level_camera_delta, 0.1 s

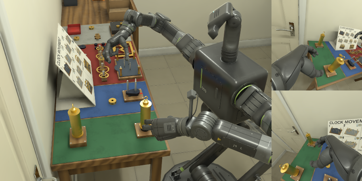R -81 706 1149, 16 64 -75, -98 0 -21, 62, tips 15 8 125, 24 85 126, 7 85 125, -10 40 66, -21 39 59. L 77 767 807, -16 64 75, 98 0 20, 59, tips 15 -9 124, 23 -84 126, 6 -84 126, -10 -41 66, -21 -39 60. Base. Camera 969, 0 61 79, 100 0 0

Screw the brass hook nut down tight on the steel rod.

done
